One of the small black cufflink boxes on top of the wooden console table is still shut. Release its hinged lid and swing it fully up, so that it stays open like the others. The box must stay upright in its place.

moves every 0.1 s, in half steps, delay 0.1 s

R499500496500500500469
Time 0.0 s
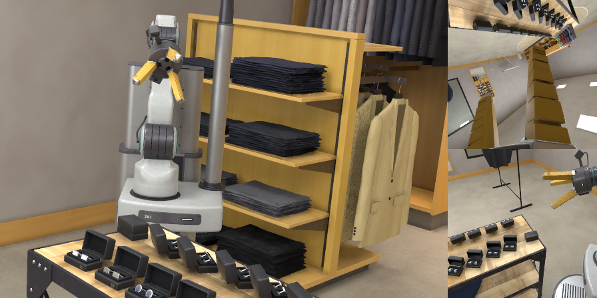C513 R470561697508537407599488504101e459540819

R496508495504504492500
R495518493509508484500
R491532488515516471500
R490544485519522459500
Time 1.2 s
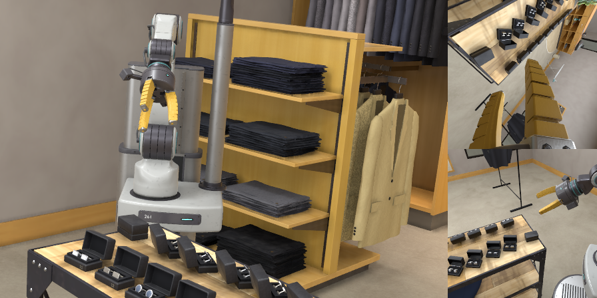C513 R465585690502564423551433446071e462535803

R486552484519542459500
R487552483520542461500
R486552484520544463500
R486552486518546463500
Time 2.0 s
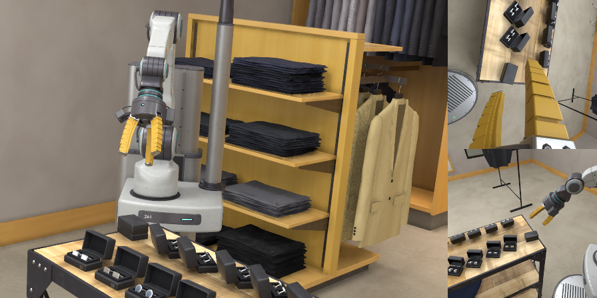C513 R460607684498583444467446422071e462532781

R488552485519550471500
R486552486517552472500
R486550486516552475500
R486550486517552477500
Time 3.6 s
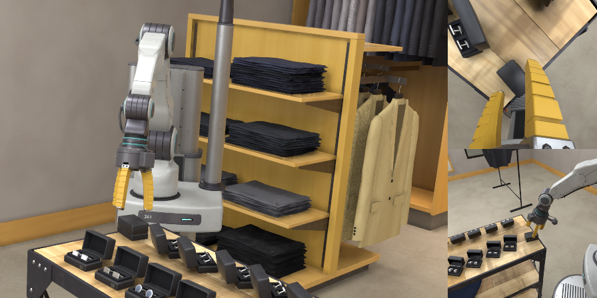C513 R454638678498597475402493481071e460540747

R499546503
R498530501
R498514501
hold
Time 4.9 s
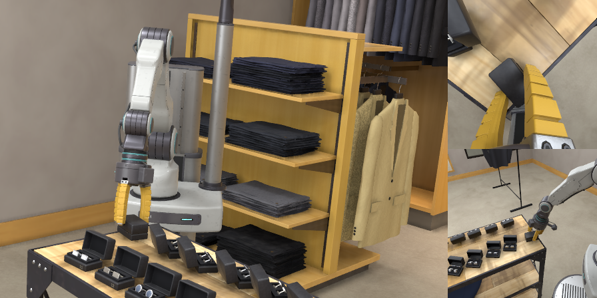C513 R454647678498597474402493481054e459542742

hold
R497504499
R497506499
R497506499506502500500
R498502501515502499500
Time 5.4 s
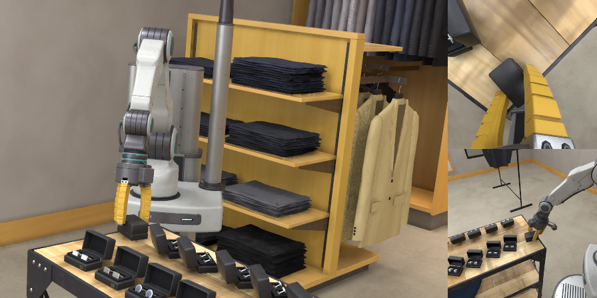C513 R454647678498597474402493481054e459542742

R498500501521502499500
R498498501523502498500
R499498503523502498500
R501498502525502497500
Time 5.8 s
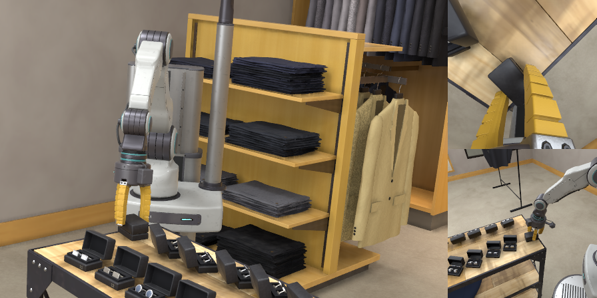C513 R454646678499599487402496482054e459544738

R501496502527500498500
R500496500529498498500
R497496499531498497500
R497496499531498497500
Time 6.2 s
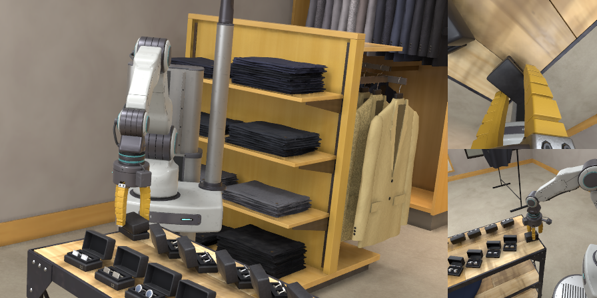C513 R454645679500600505402501482054e458549732

R497494497529498498500
R497494497528498496500
R497496497528496496500
R497496497528496496500
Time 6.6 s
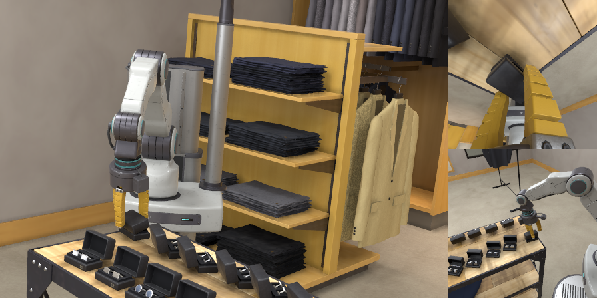C513 R454643678502597526402507481054e457557722

R497496497528494494500
R497496497526494495500
R497498497526494495500
R497498497523494493500
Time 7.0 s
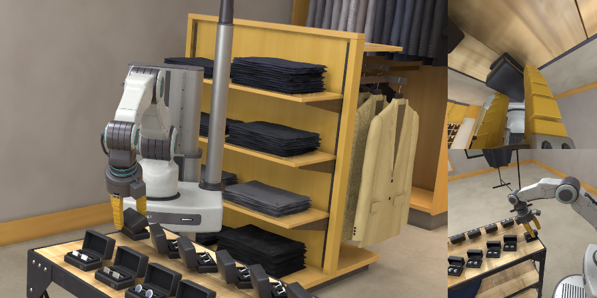C513 R453642677504590544403515479054e456568713

R497500499516496496500
R500500500
hold
hold
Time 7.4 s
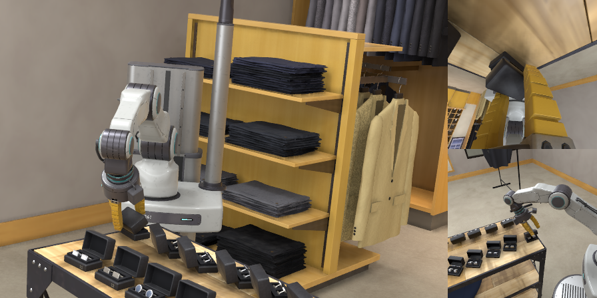C513 R452641676505584554404520478053e455576708

hold
R500500500500500500540
R500500500500500500540
R500500500500500500540
R500500500500500500540
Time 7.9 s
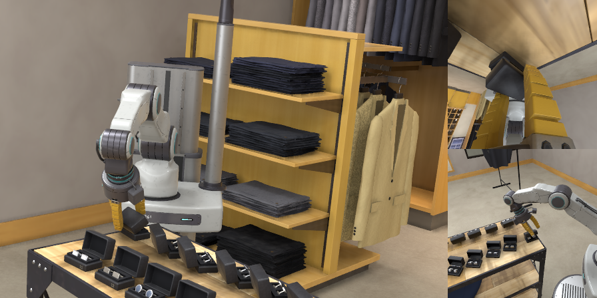C513 R452641676505584554404520479056e455576708

R500500500500500500540
R501500502500500500534
R499500503
hold
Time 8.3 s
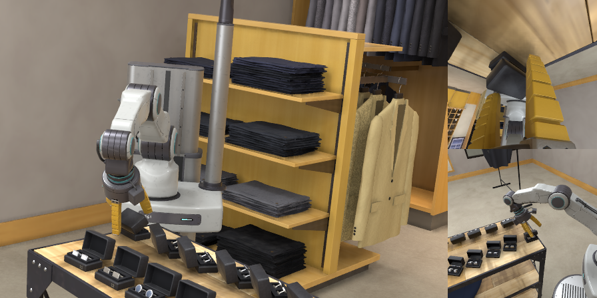C513 R453641676505584554404520478087e455576708

hold
hold
hold
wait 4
R500498500492500501500
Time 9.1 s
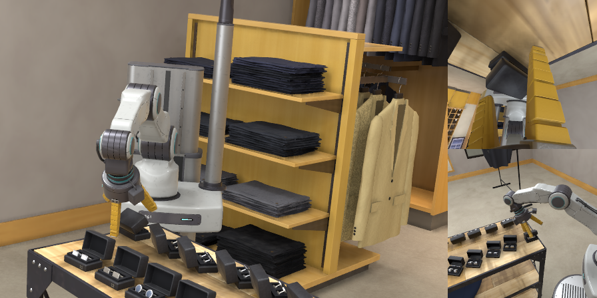C513 R452641676505584554404520479100e455576708

R502498499480500503500
R504496500469500503500
R507494502465498504500
R511490500463498503500
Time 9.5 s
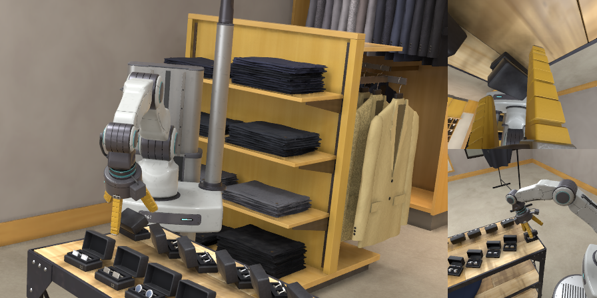C513 R453641676504590543404515476100e456567714

R515488499461498504500
R519486499461496504500
R523486500463494503500
R528484500462494501500
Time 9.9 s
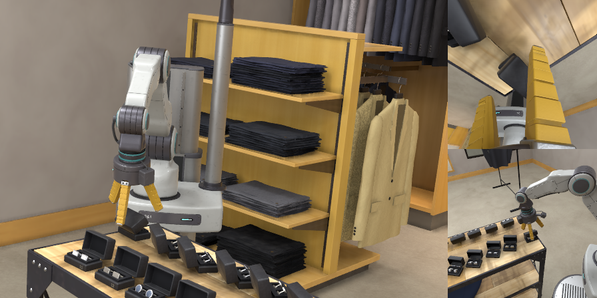C513 R456639676501599516404505471100e459552727

R532484501462494501500
R532486501464492501500
R532490501463492499500
R532494499463492499500
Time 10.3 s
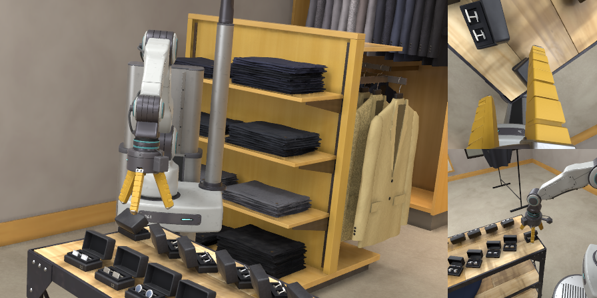C513 R463636677500599489406496466100e463543741

R532498501463492497500
R532504501463494497500
R532506499463494497500
R528508496462494495500
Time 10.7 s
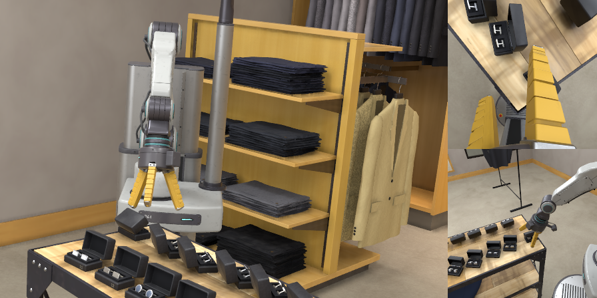C513 R470636677503592462408488464100e465538751

R526510495462494495500
R518508491462496495500
R512506487464498494500
R505504485467500493500
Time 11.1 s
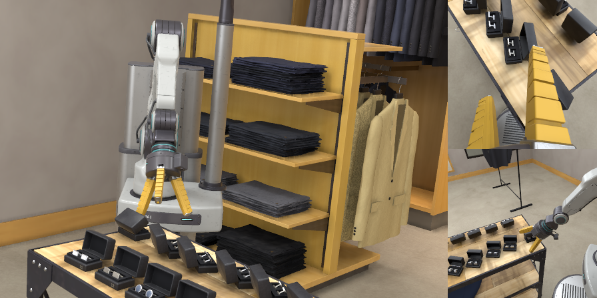C513 R475638676507578438409480464100e466537753

R498502484473502495500
R490500485484504497500
R486498486
R487494488498502501500
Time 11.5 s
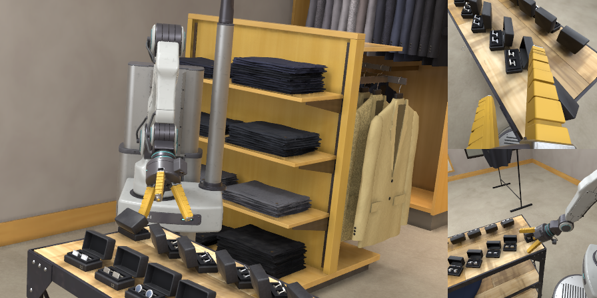C513 R475639673509565424407477470100e466539748

R490492491500502500500
R491492493
R491492493500502500500
R489492493500502500500
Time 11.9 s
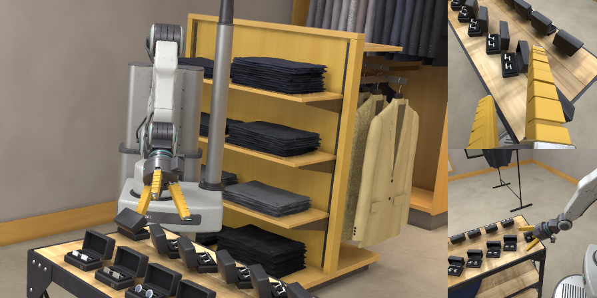C513 R473637671507565424407477471100e466539748

R489492493500502500500
R491494493500502500500
R491494493500502500500
R488494492500504500500
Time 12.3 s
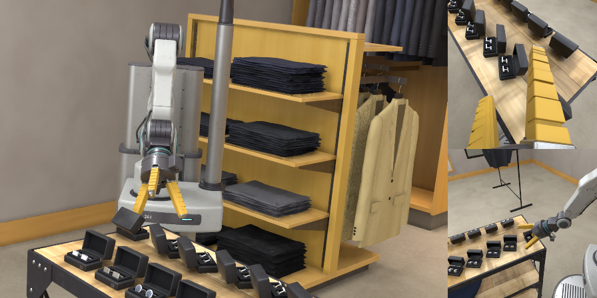C513 R472636670506564424407477473100e465539749

R488494492
R488494490500504500500
R485494489
R482496487500504500500
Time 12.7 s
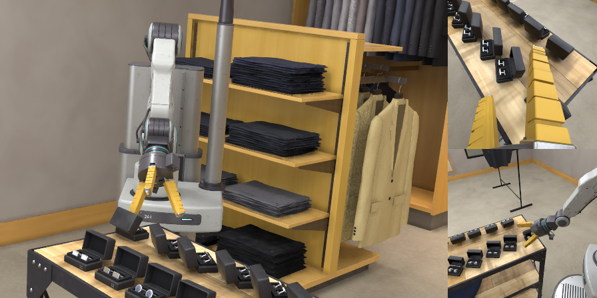C513 R469634668505564424406477475100e464539749

R482498487500504500500
R482498487500504500500
R482498487500504500500
R485500489
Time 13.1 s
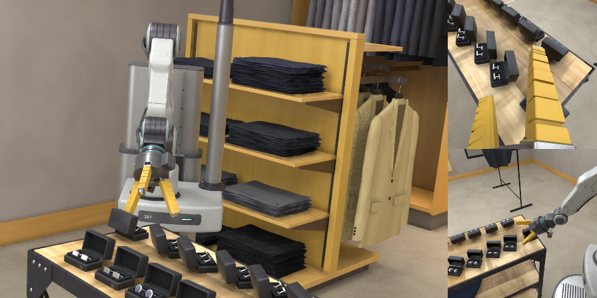C513 R466633665502564424405477477100e463539749

R487502488500502500500
R485502489500504500500
R483502489
R488500492
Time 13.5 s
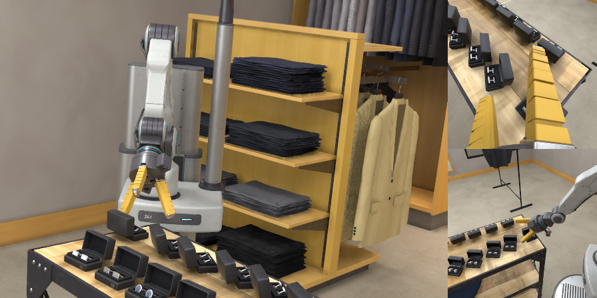C513 R464634663501565424405477480100e463540747

hold
hold
hold
hold
hold
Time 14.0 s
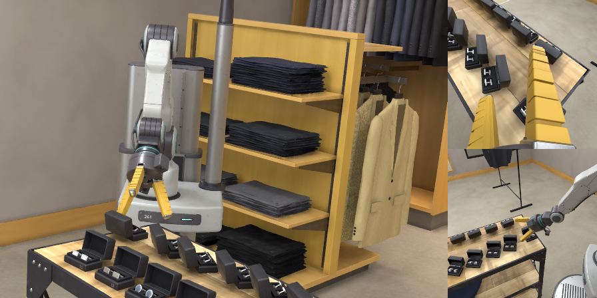C513 R462634662500564424405477481100e462540746

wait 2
R494502496500502500500
R491504493
hold
R498498501
R504492516
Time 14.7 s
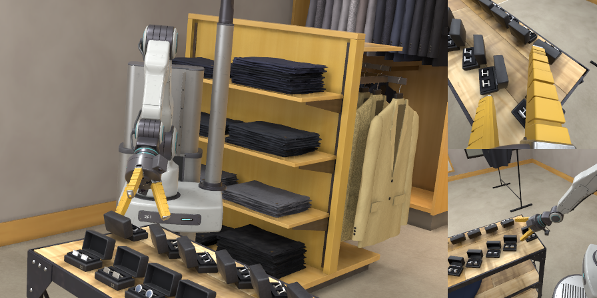C513 R461634661499565424405477481100e462540745

R508486527500498500500
R508470527
R504454522
R503440525500500500500
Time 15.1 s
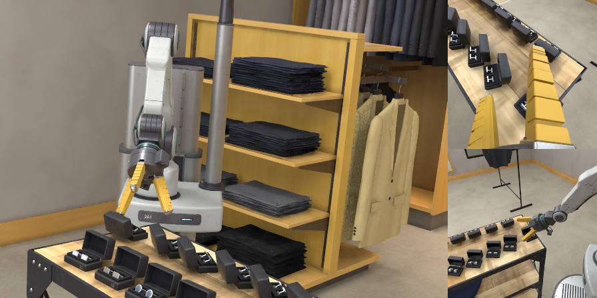C513 R463631665500564423405477480100e462538751

R503432526
R502432527500500500500
R500442523
R501466515
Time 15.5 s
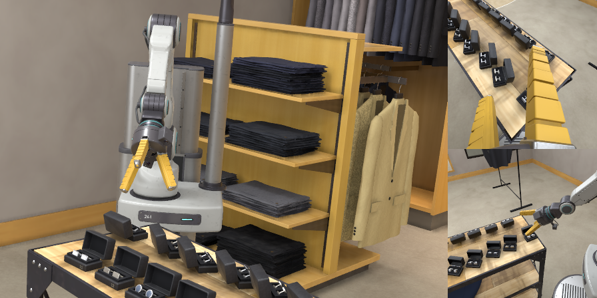C513 R463617671500564423405477480100e462533767

hold
hold
R499502496500500500500
hold
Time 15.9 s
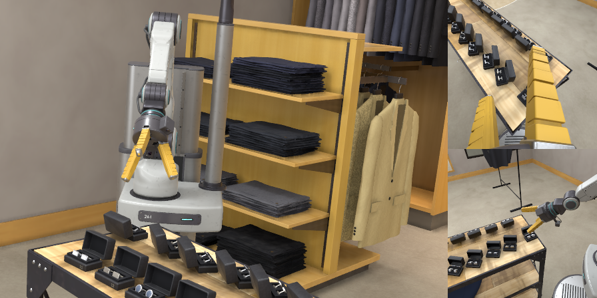C513 R464612673501564423405477480100e462533772

hold
hold
hold
hold
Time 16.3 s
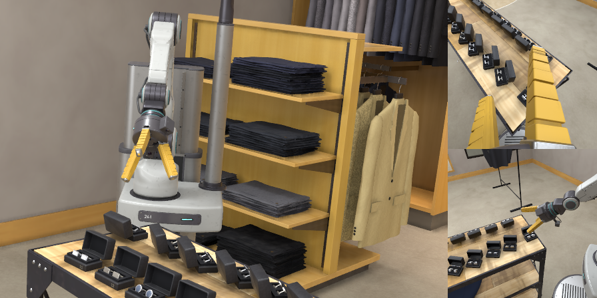C513 R464612673501564423405477480100e462533772

hold
hold
hold
hold
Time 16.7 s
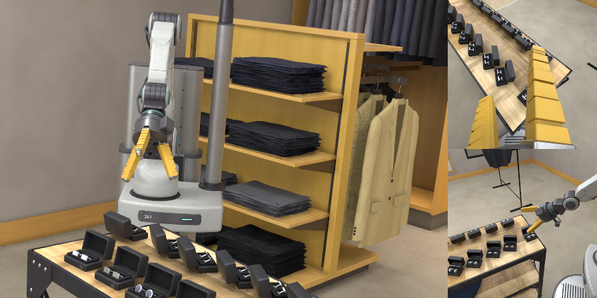C513 R464613673501564423405477480100e462533772

done
